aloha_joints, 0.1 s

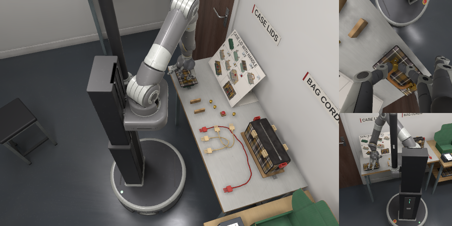R joints -51 43 13 118 -31 25 -74, 273 409 913, 0 0 -100, -88 48 0, 13, tips 0 -20 176, 30 108 170, 0 16 178, -30 108 170. Torso joints 900. Base. Camera 189 -691 2164, -1 54 -84, 100 1 -1
[-0.893, 0.752, 0.227, 2.055, -0.548, 0.441, -1.289, 0.08, 0.000, -0.020, 0.176, 0.030, 0.108, 0.170, 0.000, 0.016, 0.178, -0.030, 0.108, 0.170, 0.900, 0.000, 0.000, 0.000]

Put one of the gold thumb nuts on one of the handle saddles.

[-0.904, 0.772, 0.213, 2.055, -0.553, 0.416, -1.270, 0.00, 0.000, -0.011, 0.172, 0.030, 0.108, 0.171, 0.000, 0.001, 0.172, -0.030, 0.108, 0.171, 0.900, 0.000, 0.000, 0.000]
